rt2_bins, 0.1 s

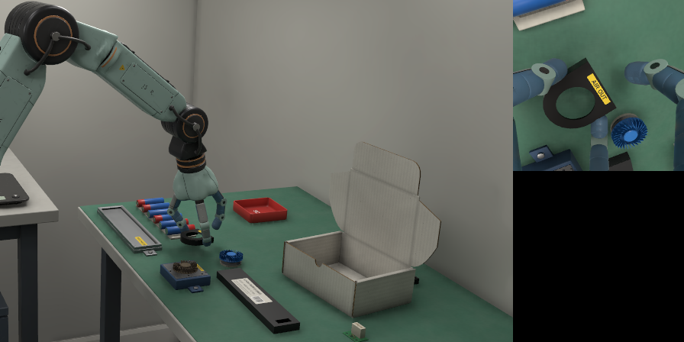R 511 -86 40, 24 -3 -97, 41 -90 13, 60, tips 0 -39 146, 29 17 145, -35 21 146. Base. Camera -679 -1294 683, 71 64 -29, 68 -73 7

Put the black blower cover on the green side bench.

0 128 128 123 128 128 128 175 128 128 128 128 128 128 128 128 128 128 128 128
